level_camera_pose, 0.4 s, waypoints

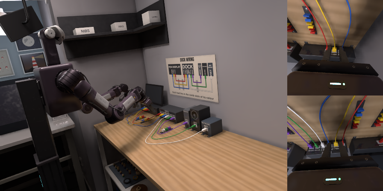R 1 458 1453, 44 86 25, -49 0 87, 26. L -133 458 1687, 40 89 23, -50 0 87, 26. Base. Camera 554, -3 22 98, 99 15 0
R500614613544586525451500587026 L467615672540589523450500587026 B500500500

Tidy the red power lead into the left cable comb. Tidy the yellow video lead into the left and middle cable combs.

R488610620529595512486492599026
